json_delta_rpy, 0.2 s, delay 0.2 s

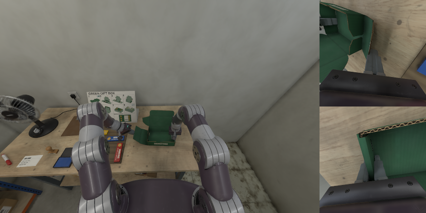R 497 -108 17, 0 2 -100, 1 100 2, 13. L 495 209 77, 14 -61 -78, 1 79 -61, 0. Base. Camera 26 3 818, 73 1 -69, 1 -100 0

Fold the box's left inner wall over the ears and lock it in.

{"right": {"position": {"x": 0.1, "y": -0.3, "z": -0.1}, "grip": 0.04}, "left": {"position": {"x": -0.5, "y": -24.0, "z": 3.9}, "rotation": {"roll": 10.4, "pitch": 1.9, "yaw": -0.8}}}
